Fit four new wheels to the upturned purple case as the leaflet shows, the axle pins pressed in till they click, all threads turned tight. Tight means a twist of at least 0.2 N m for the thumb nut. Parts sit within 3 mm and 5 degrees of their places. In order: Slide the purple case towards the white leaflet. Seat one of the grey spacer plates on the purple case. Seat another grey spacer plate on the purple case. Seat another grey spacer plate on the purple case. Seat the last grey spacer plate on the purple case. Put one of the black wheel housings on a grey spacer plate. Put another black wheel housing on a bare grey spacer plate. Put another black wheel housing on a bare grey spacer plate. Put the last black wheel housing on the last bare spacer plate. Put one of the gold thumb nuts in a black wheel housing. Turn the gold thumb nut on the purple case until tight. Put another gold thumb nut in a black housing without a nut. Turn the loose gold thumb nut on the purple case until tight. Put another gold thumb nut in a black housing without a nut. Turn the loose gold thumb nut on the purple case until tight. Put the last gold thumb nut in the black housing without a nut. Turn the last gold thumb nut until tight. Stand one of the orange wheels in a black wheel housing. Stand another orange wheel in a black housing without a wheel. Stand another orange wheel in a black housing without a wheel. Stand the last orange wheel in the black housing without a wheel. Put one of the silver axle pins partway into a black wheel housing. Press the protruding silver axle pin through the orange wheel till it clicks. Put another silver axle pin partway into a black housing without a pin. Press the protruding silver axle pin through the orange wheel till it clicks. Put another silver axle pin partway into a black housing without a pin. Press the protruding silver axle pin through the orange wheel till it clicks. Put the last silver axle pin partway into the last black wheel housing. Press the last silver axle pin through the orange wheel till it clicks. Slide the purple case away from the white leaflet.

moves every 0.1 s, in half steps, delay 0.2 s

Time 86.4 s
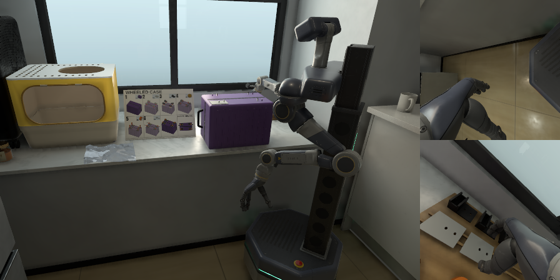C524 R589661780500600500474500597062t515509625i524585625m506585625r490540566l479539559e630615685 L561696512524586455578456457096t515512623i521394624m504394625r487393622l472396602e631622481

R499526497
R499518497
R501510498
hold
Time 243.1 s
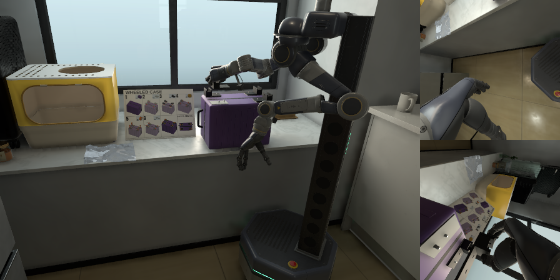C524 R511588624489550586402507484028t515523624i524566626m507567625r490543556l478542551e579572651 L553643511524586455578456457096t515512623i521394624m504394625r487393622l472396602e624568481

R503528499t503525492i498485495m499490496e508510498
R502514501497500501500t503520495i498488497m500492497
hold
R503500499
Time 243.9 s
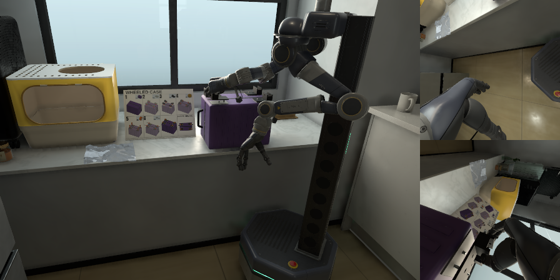C524 R510597621489551585402506483029t516523624i523567626m507566625r490543556l478542551e580575649 L553642511524586455578456457096t515512623i521394624m504394625r487393622l472396602e624568481

hold
R503498502
hold
hold
hold
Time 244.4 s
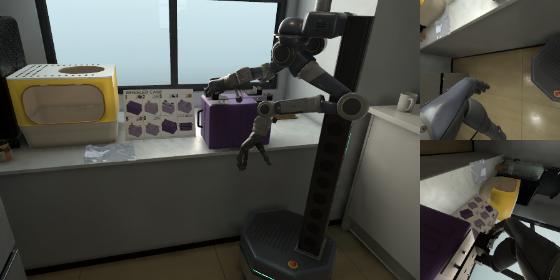C524 R510597622489551585402506483029t515523624i523567626m507566625r490543556l478542551e580575650 L553642511524586455578456457096t515512623i521394624m504394625r487393622l472396602e624568481

R502502501
R502504501501498498500
R503504502
R503504502
R502502501499500497500
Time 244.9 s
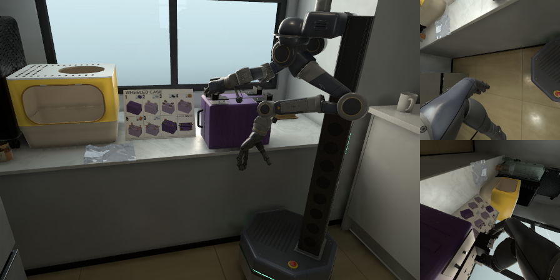C524 R510598622489551585402507483029t515523624i523567626m507566625r490543556l478542551e580575650 L553642511524586455578456457096t515512623i521394624m504394625r487393622l472396602e624568481

hold
R502498501500500500500
hold
hold
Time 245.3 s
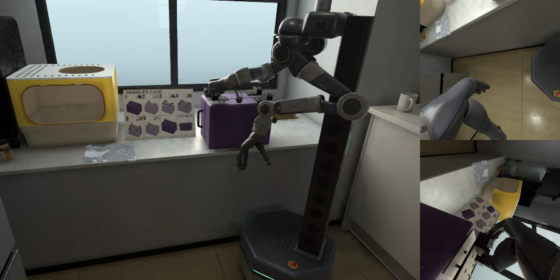C524 R510599622489551585402508483029t515523624i523567626m507566625r490543556l478542551e580575650 L553642511524586455578456457096t515512623i521394624m504394625r487393622l472396602e624568481

hold
R503500499
R503502499
R503504499
hold
R503502499
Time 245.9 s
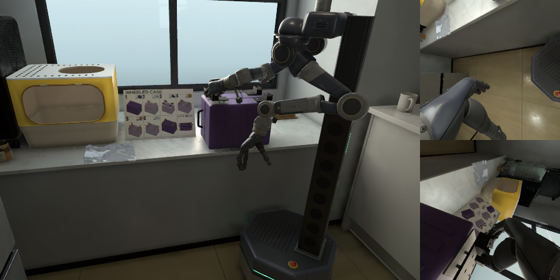C524 R510599622489551585402508482029t515523624i523567626m507566625r490543556l478542551e581575650 L553642511524586455578456457096t515512623i521394624m504394625r487393622l472396602e624568481

R503502499
R503502499
R502502501t501524493i499487496m499491496
R502502501t501526492i499485495m499490496
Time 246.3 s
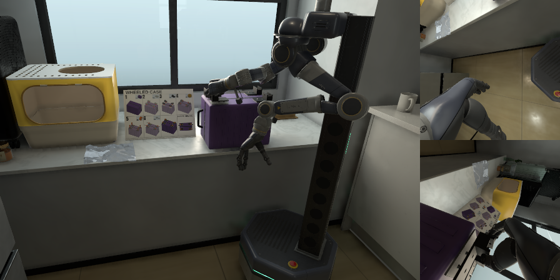C524 R510600622489551585402508483029t515523624i523567626m507566625r490543556l478542551e581575650 L553642511524586455578456457096t515512623i521394624m504394625r487393622l472396602e624568481

R502502501t502529491i498484495m499488496
hold
Rm499488495
hold
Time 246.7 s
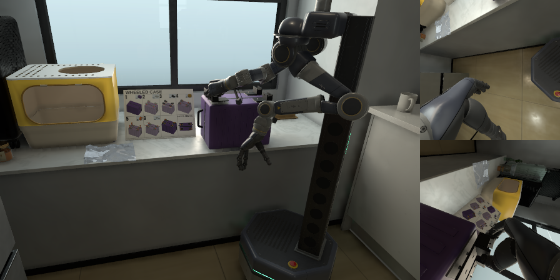C524 R510601622489551585402508483028t514523624i523566626m507566625r490543556l478542551e581576650 L553642511524586455578456457096t515512623i521394624m504394625r487393622l472396602e624568481

hold
R503494499
R503488499
R503486499
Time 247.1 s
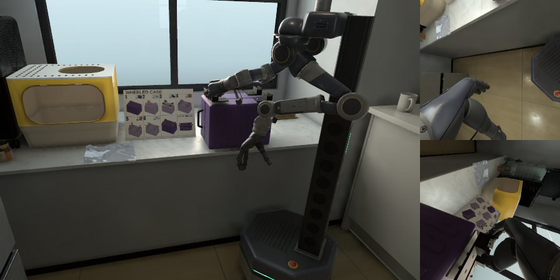C524 R510600622489551585402508483028t515523624i523566626m506566625r490543556l478542551e581576650 L553642511524586455578456457096t515512623i521394624m504394625r487393622l472396602e624568481

R503488499
R503492499
hold
hold
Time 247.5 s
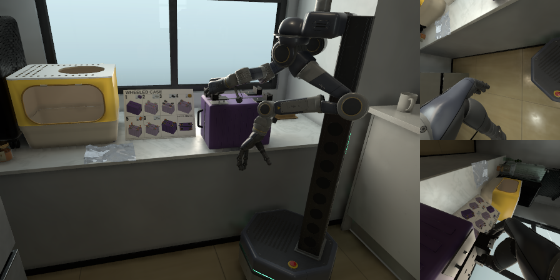C524 R510598622489551585402508483028t515523624i523566626m506566625r490543556l478542551e580575650 L553642511524586455578456457096t515512623i521394624m504394625r487393622l472396602e624568481

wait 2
R502502501
R502504501501500503500
R503506502
R504506500
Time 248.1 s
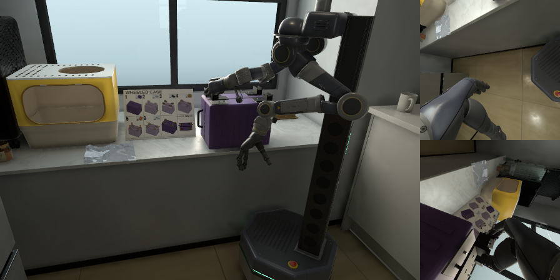C524 R510599622489551585402507482028t515523624i523566626m506566625r490543556l478542551e581575650 L553642511524586455578456457096t515512623i521394624m504394625r487393622l472396602e624568481

R503504499
hold
R502502501
hold
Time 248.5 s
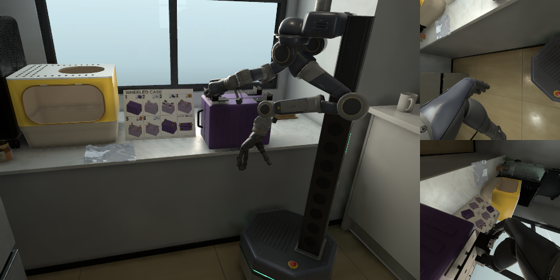C524 R510600622488551585402507483028t515523624i523566626m506566625r490543556l478542551e581576650 L553642511524586455578456457096t515512623i521394624m504394625r487393622l472396602e624568481

R502502501
R503502499
R503502499
hold
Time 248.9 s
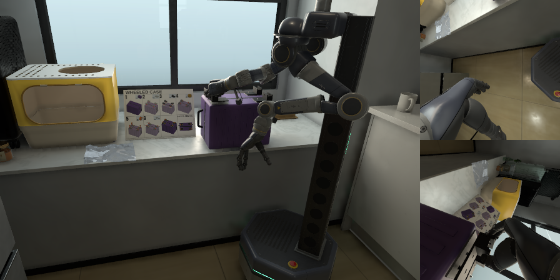C524 R510600622488551585402507483028t515523624i523566626m506566625r490543556l478542551e581576650 L553642511524586455578456457096t515512623i521394624m504394625r487393622l472396602e624568481

hold
R503504499
R503508499
R503508499
R502508501
